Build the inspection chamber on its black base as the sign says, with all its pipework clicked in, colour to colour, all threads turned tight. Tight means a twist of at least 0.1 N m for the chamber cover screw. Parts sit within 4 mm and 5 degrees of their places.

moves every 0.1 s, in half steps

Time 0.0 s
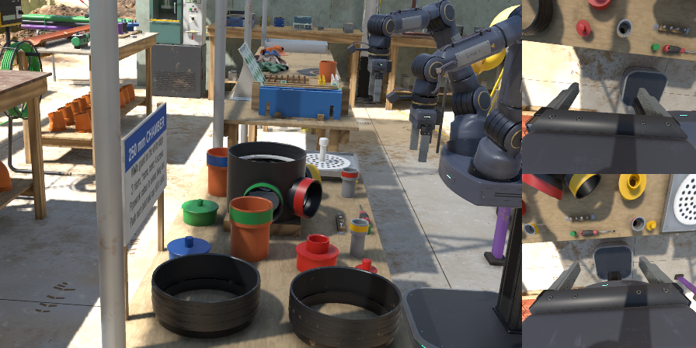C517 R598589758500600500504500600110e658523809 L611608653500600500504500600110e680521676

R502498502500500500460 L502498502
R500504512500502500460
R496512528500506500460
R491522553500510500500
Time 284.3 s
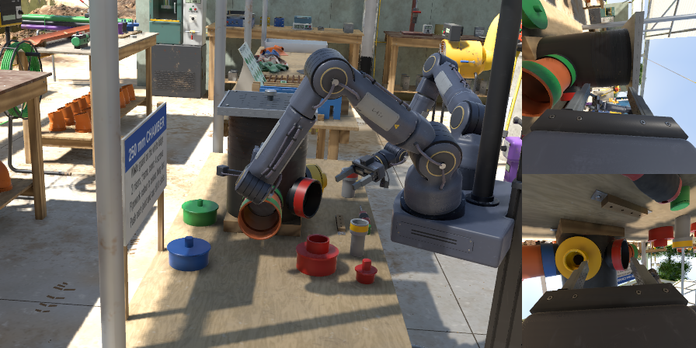C517 R576657735422539450554502416078e654565773 L506615653508501600517401499070e539546588

R497488421521488467500
R499488423521488469500
R499490423522488471500
R499490421524490471500
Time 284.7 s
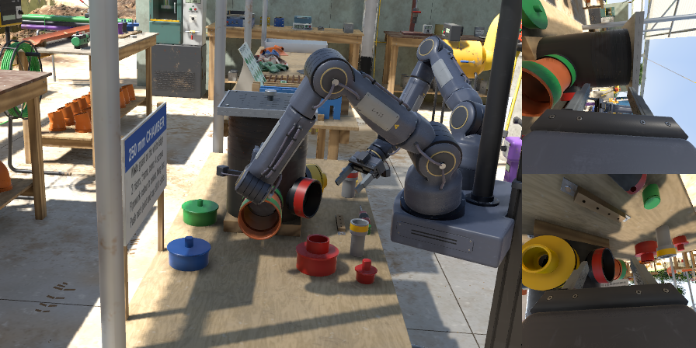C517 R575655719437562452561502421078e646552766 L506615653508501600517401499070e539546588

R501490421524490471500
R503490420524488471500e438450451
R505492422524486471500
R507490424526488473500e406426394
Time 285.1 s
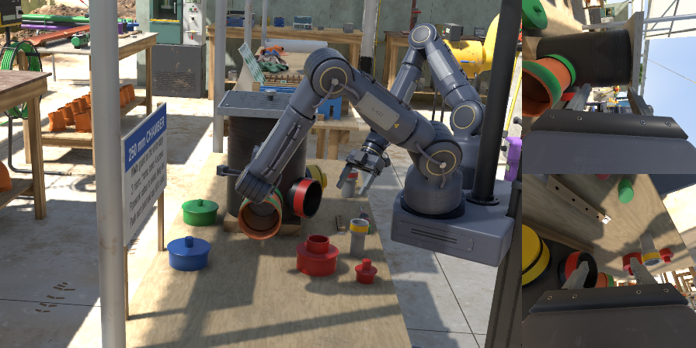C517 R576653703456581460568501427078e635541756 L506615653508501600517401499070e539546588

R506492430525490477500e410428376
R506490430525488479500
R507490424526488475500e443456387
R505488420528488476500e453472405
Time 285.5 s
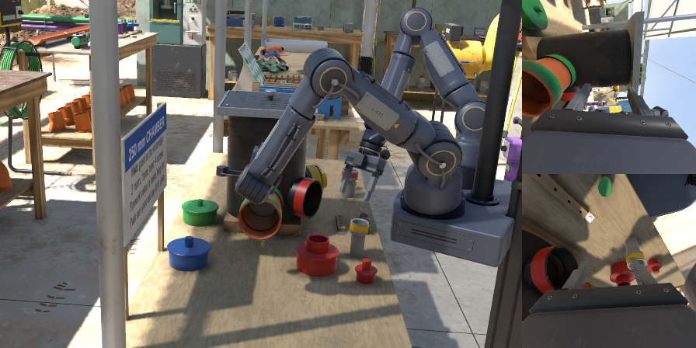C517 R577652689473593473574502433078e620528732 L506615652508501600517401499070e539546588

R505488422528488476500e458488422
R507488422528486476500e457500431
R507488424528486476500
R507488432525488479500
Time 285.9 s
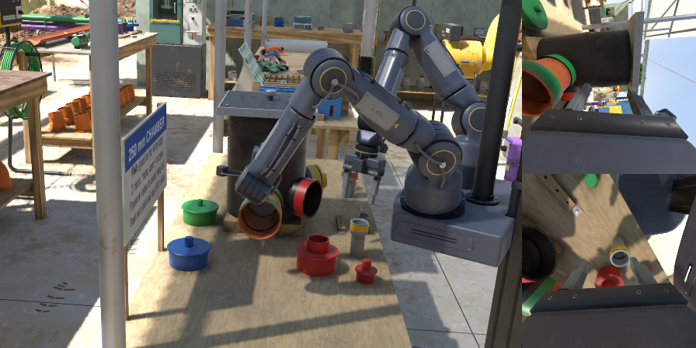C517 R577649673491599491580502441078e611527717 L506615652508501600517401499070e539546588

R508490445521490483500
R507496463514494488500
R503502476507496491500
R502504488503498496500
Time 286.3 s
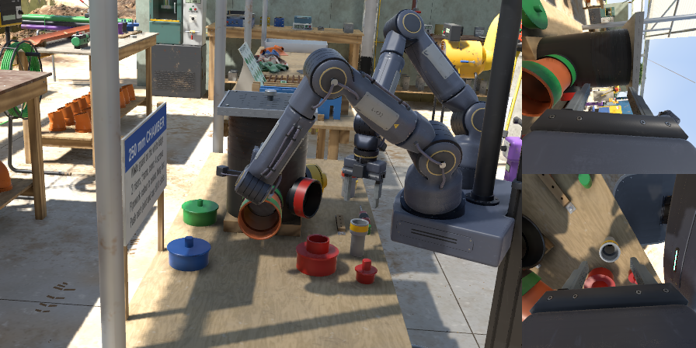C517 R578649666500600499583500444078e605529708 L506615652508501600517401499070e539546588

R503502496
R504500501502500500500
hold
R502498500500500500500
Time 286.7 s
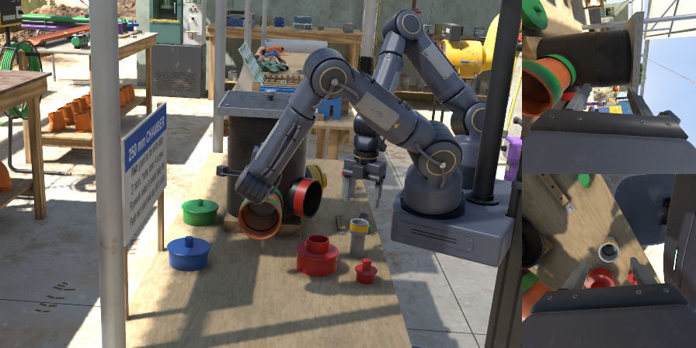C517 R578649665500600500583500444078e605530707 L506615652508501600517401499070e539546588

hold
hold
hold
R502518502
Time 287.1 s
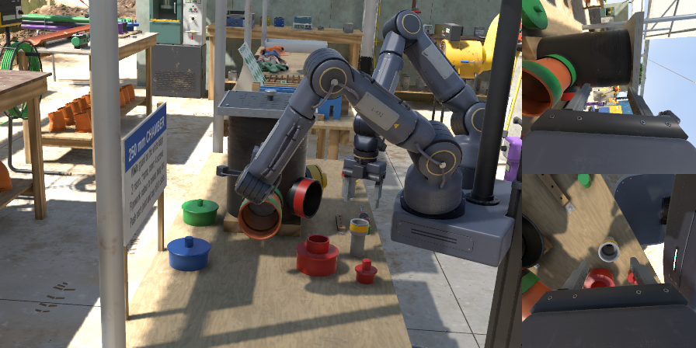C517 R578649665500600500583500444078e605530707 L506615652508501600517401499070e539546588

R504538503
R506558503
R506566501
R504570501
